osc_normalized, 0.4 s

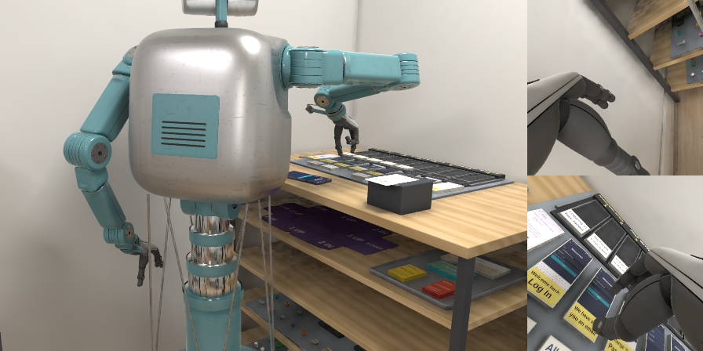R 497 -276 906, 0 -4 -100, 81 -59 2, 25, tips 15 19 124, 15 74 125, 6 44 74. L 100 270 532, 14 0 -99, -99 0 -14, 96, tips 15 12 123, 21 -106 124, 4 -106 125. Base. Camera -1183 -568 1200, 92 32 -22, 33 -94 1

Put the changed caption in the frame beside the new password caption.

[-0.032, 0.503, -0.056, 0.039, -0.007, 0.005, 0.48, 0.000, 0.000, 0.000, 0.000, 0.000, 0.000, 0.000, 0.000, 0.000, 0.000, 0.000, 0.000, 0.000, 0.000, 0.000, -1.00, 0.000, 0.000, 0.000, 0.000, 0.000, 0.000, 0.000, 0.000, 0.000, 0.000, 0.000, 0.000]
